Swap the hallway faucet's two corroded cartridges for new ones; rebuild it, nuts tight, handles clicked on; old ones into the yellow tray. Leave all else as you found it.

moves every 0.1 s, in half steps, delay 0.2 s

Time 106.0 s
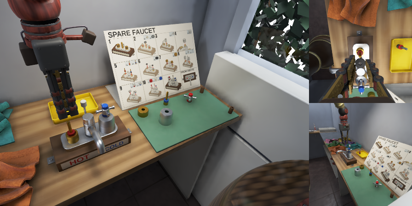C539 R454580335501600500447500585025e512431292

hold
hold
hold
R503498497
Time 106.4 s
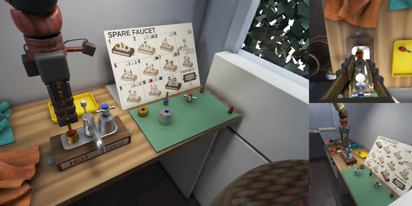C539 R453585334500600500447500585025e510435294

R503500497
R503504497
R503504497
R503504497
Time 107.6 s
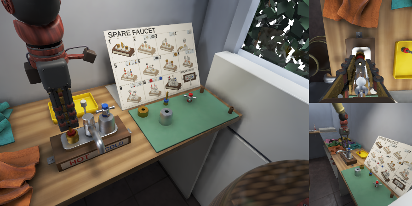C539 R453589334500600500447500585025e508437295

R504506498
R503508500
R503508500
R501508498
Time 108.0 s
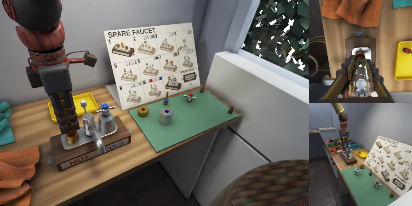C539 R453591334500600500447500585025e507438295

R503508497
R503508497
R503508500
R503506500
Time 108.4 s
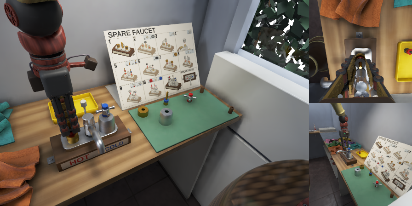C539 R453594334500600500447500585025e506440296

R503506500
R503506497
R503504497
hold
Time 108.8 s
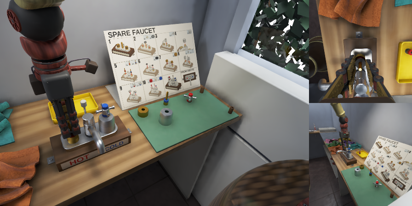C539 R453596334500600500447500585025e505442297

hold
hold
hold
R504498498
hold
hold
R504498498500500500511
hold
R503498497
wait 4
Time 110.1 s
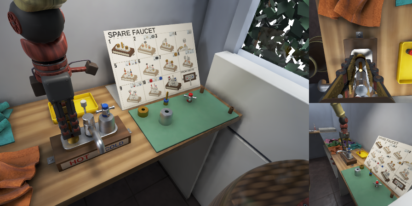C539 R453597334500600500447500585025e505442297

hold
hold
hold
hold
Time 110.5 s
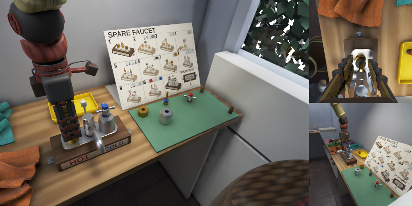C539 R454597334500600500447500585036e505442297

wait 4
R503476500
R503454500
R503434500
R506430499500500500515
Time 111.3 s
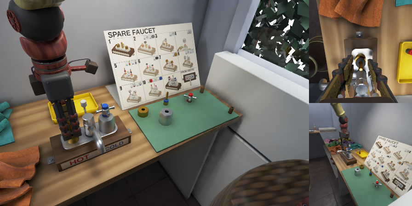C539 R453593334500600500447500585036e506439296

R511422506
R520420516
R541430536
R561450552
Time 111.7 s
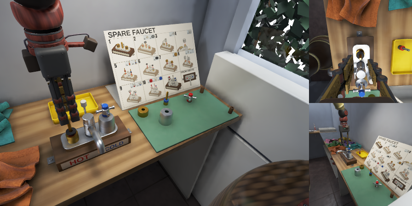C539 R455578336500600500447500585041e514431292

R575476566
R580494573
R584512574
R583524572
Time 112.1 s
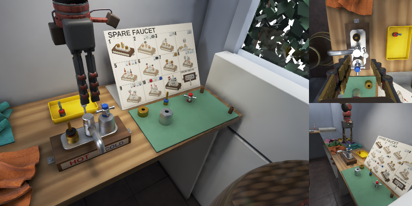C539 R469572348499600500447500585051e523427296

R583536570
R580542570
R577552567
R571558565
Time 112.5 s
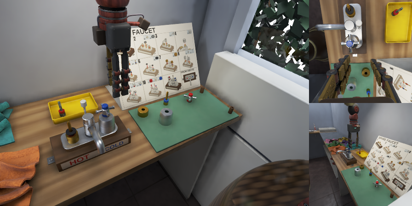C539 R484577361499600499447500585051e527429304

R564570554
R553576548
R542578534
R528570523
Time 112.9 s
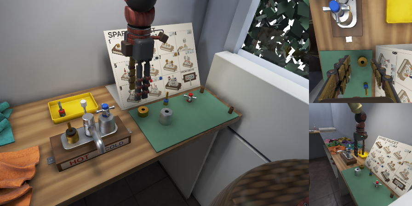C539 R498593375499600499447501585051e531440319

R517558511
R509546502
R503524500
R501506498
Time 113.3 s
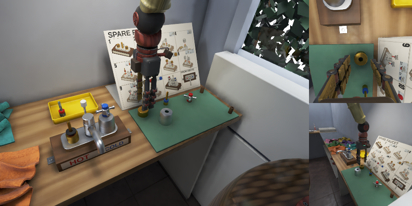C539 R502605379500600499447500585051e530447325

hold
hold
R503514500
R503528500
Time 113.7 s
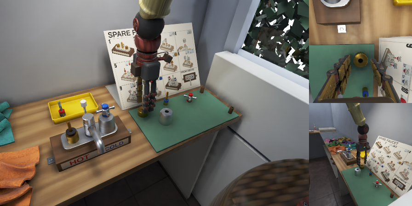C539 R502607379500600500447500585051e530450326

R503534497
R501524498500500500481
R501512498
hold
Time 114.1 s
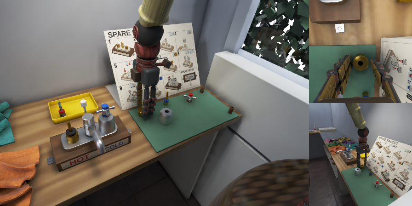C539 R502613379500600500447500585051e528454329

hold
hold
hold
hold
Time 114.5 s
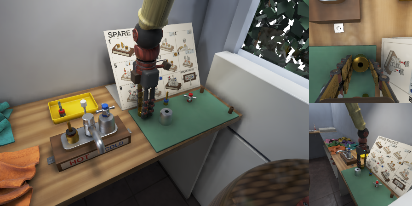C539 R502614379500600500447500585040e528455329

R501476498500498500500
R501454498502496501500
R497424495502492501490
R494408485500488500500
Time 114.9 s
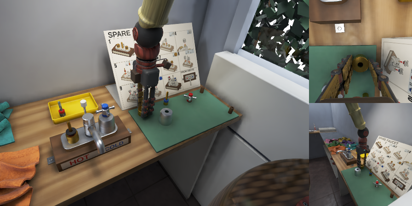C539 R502610379500600500446500584039e529452327

R480396476498486499500
R471398466498484499500
R457406458498482499500
R448414450500480500500
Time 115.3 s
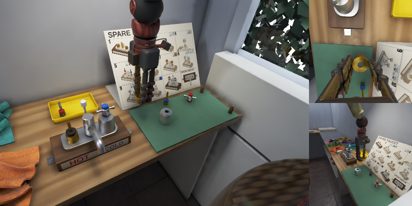C539 R498591375500600500438500579039e531438317

R440424441500480500500
R435434434497482500500
R431446429497482500500
R427454428499480502500
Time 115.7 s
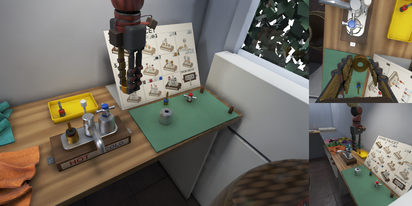C539 R486576364500600501428500570039e529429305

R425466424499480502500
R422476424499480502500
R422494424497478500500
R424508425499476502500
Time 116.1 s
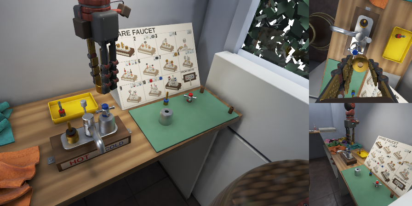C539 R470569349500600501419500559039e524425295

R435532434499476502500
R449548448499476502500
R470562468499480502500
R485564483499484502500
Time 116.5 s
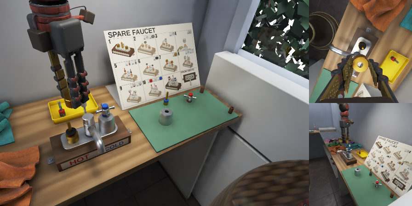C539 R457573337500600500411500546039e517427291

R498556493
R500540497502496501500
R503520497
hold
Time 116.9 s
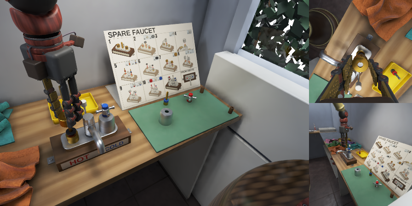C539 R453585334500600499407500538039e510434294

hold
hold
hold
R503500500
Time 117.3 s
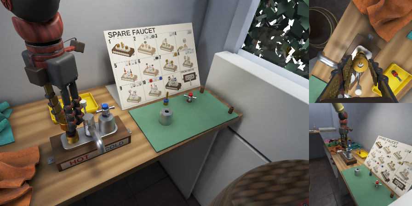C539 R454587334500600500407500537039e509436294

R503502500
R503504500
R503502500
R504502498
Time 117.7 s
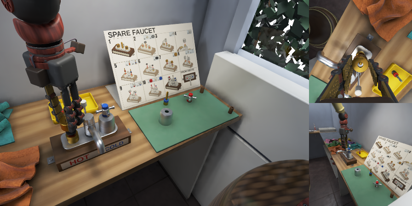C539 R453588334500600500407500537039e508437295

R503502497
R503504497
R501506498
R503506500
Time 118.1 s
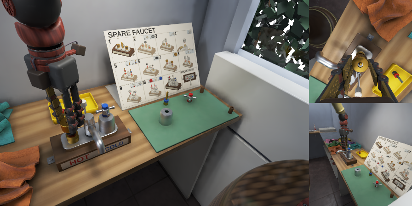C539 R454590334500600500407500537039e507438295

R503506500
R503506497
R503506497
R501506498
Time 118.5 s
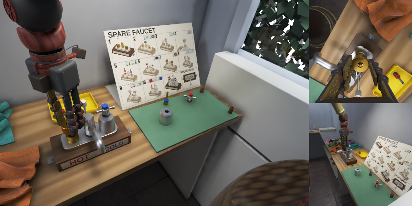C539 R454592334500600500407500537039e507439296

R503506500
R503506500
R504506498
R503506497
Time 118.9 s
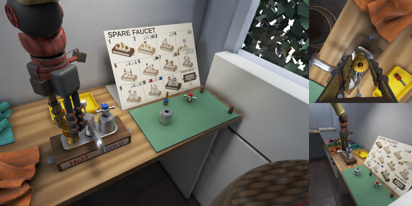C539 R454594334500600500407500537039e506440296

R503504497
R501500498
hold
hold
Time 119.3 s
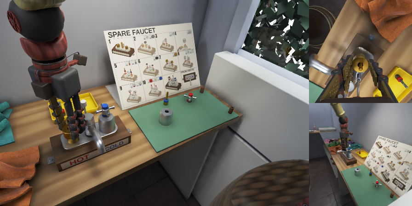C539 R454596334500600500407500537039e505441297

R504496498499546502500
R504496498499590502500
R504496498499612502500
R503496497499614502500
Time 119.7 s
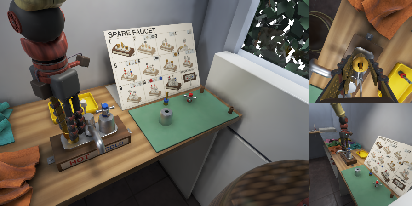C539 R454596334500600500423500564039e505441297

R503496497499616502500
R503496497500614500510
R503496497500614500507
R503496497500608503500
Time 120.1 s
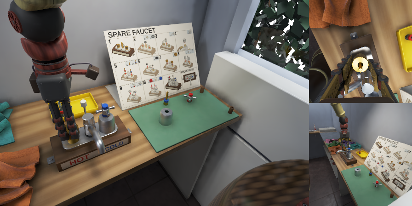C539 R454596334500600500483500599039e505442297

R503496497500570503500
R503496497500520500500
R503496500500458500500
R502498501500412500500
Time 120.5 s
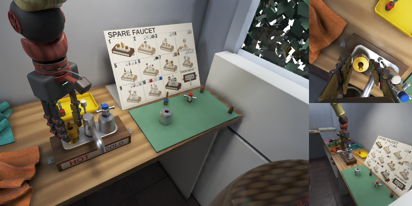C539 R454596334500600500543500590047e505441297

R503498500500390500500
R503496497500386500500
R503496497500386500500
R503496497502386501486
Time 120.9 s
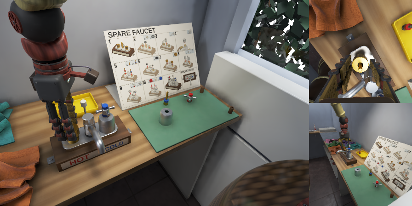C539 R454596334500600500484500599046e505442297

R503496500503386500500
R503496500501394498500
R501496498500432500500
R501498498500480500500
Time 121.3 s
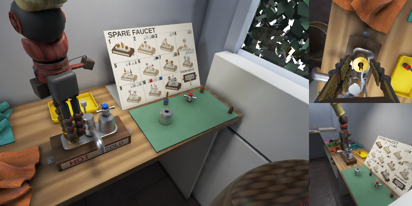C539 R454596334500600500413500549046e505442297

R504498498500540500500
R503496497500586500500
R503496497500610503500
R503496497500614503500
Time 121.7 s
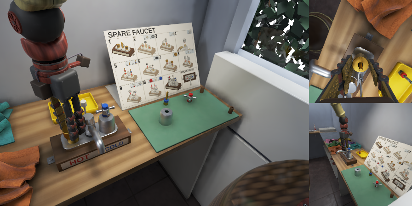C539 R454596334500600500423500564040e505442297

R503496497499614502490
R503496497500614500510
R503496497500614500506
R503496497500608503500
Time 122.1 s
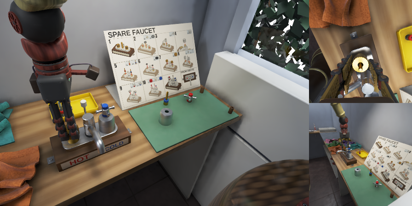C539 R454596334500600500493500600039e505442297

R501496498500570503500
R503496500500520500500
R502496501500458500500
R503496500500412500500
